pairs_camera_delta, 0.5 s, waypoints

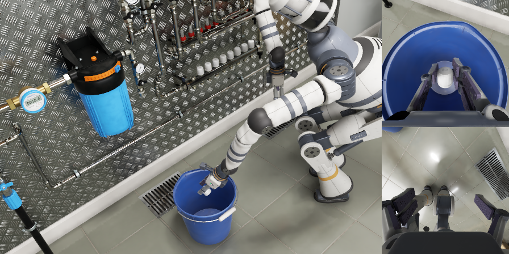R 402 -132 1675, 18 76 63, 11 -65 75, 120. L 54 268 1595, -42 50 76, 45 -61 65, 31. Camera 1498, -12 -76 -64

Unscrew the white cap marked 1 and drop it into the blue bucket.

R: position x=+0 y=-1 z=+0 | L: position x=-1 y=+8 z=+7 rotation rx=-0.3 ry=+0.1 rz=+0.2 grip=+40
